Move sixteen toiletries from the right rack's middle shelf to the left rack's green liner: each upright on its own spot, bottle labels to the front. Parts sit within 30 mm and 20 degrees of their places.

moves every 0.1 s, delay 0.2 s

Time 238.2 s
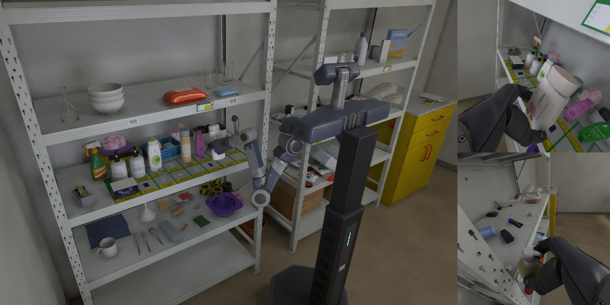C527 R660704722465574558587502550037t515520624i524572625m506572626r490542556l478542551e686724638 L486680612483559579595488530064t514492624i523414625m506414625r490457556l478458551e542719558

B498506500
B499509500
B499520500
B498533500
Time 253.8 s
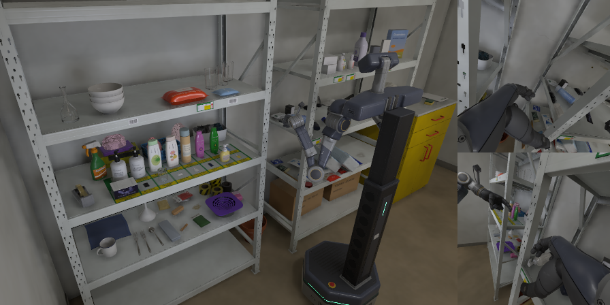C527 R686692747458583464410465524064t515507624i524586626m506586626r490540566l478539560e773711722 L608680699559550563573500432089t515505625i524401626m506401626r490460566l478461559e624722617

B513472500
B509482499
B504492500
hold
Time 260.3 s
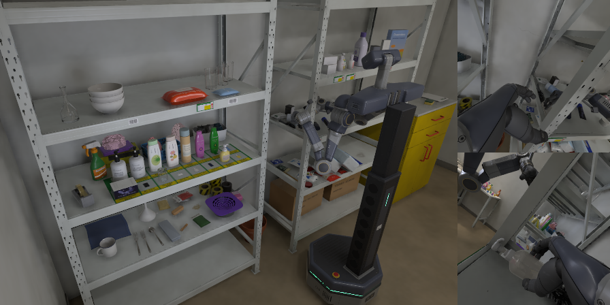C527 R639720768463589473429454447045t515516624i524576625m506576625r490541557l479541551e741700765 L623682713560555558566507425065t516490626i523409627m506410626r490460565l479461559e638723635

R504488499494500494500e496488509 L511504493500515510500i500501499
R506488499491500491500r500502499 L510503494500515510500t501481499i499510500m500510499r500500499l500500499
R510488499490501490500 L511501495500515509500t500499500i500502500m500500501r500501500l500500501
R513489497490501490500 L514498496500515509500t500503500m500498501l500500501
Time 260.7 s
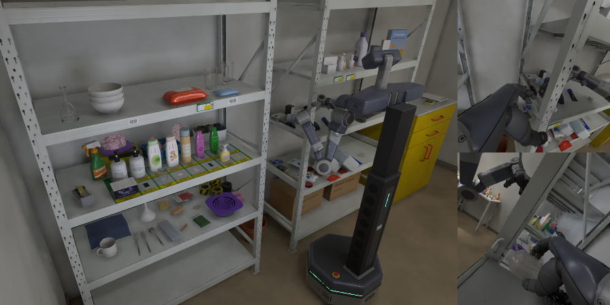C527 R640713767470589466425456450045t515516624i524576625m506576625r490542556l478542551e741696768 L628685709562564545547516413070t515495624i523409625m506411625r490459566l479461559e638723634

R515490497490500489500 L517492498501514510500l500500501
R516490497489500489500 L519486501502514511500
R517491496489501490500 L521480504503513511500t500502500e463479498
R518493495489501490500 L525473508503512512500e454471502
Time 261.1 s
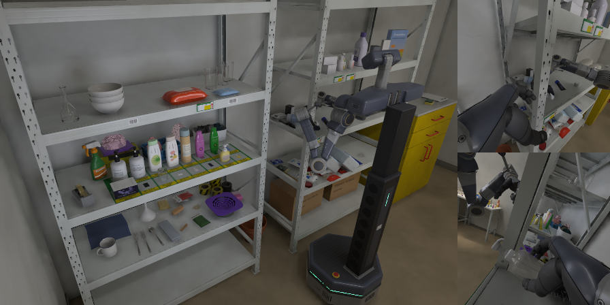C527 R646709766484586452418462458045t515516624i524576625m506576625r490543555l478542551e740693770 L634683708560573532523522405068t515494625i523411625m506411626r490460566l479461560e631720633

R518494494490500489500 L529468511504511512500e448462511
R518495494490500489500 L531467513504511513500
R518495493490500489500 L530470515504510513500
R518496492489500489500 L529475517505509514500
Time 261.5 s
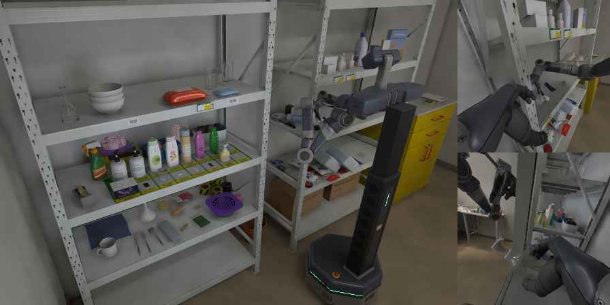C527 R654705764497579439412469464045t515516624i524576625m506576625r490543555l478542551e742692771 L645671711550583525500529404070t515496625i523410625m506411626r490460566l479461560e610706634

R517497491489500489500e506500500 L528483517505508514500
R517499490490499489500e506500500 L527493516504508514500
R517500490491499489500e505502499 L524505517504508514500
R515501491491500489500e504504498 L523514519504509515500
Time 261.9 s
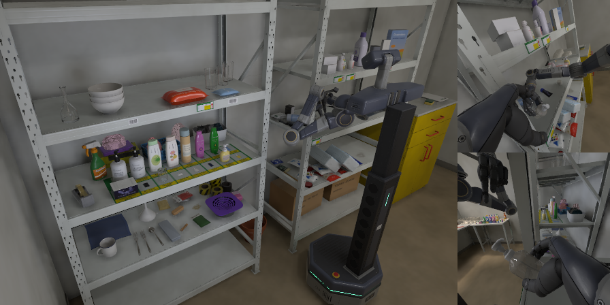C527 R662704760509567427407479469045t515516624i524576625m506576625r490543555l478542551e745693771 L657662719534591524480532408070t515496625i523410625m506411626r490460566l479461560e592685649

R514502491490499489500e503503498 L523522521503509515500
R513504492490499489500 L525528524503508514500
R513505492491500489500 L526530526502508511500
R515505491491500489500 L524529525501506508500e508500529
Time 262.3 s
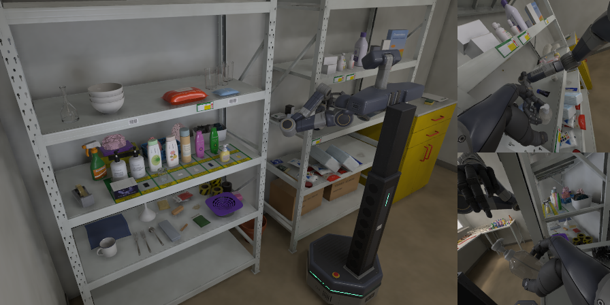C527 R669704755521553418405490470045t515516624i524576625m506576625r490543555l478542551e748694770 L666670729516595525460530413070t515496625i523410625m506411626r490460566l479461560e590675664

R516505490492500491500 L521525521501504506500
R516505490494499494500 L517520515501503504500
R512504492497500496500 L511513509501502502500
R506501495499500498500 L504506503
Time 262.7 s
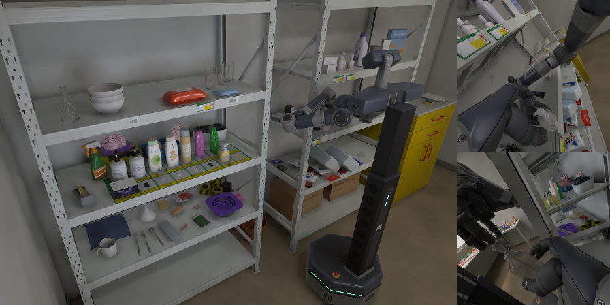C527 R675706752527538412404501471045t515516624i524576625m506576625r490543555l478542551e751698767 L676682739507596525449525418070t515496625i523410625m506411626r490460566l479461560e593674677

hold
hold
hold
hold
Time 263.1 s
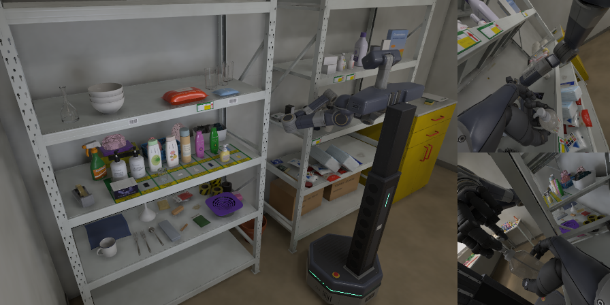C527 R677707750528536411404502470045t515516624i524576625m506576625r490543555l478542551e753700766 L678685741506596526448525419070t515496625i523410625m506411626r490460566l479461560e595676680

L501509499504500500500
L502519500507500500500
L502523502506500500500
L502524504503500500500
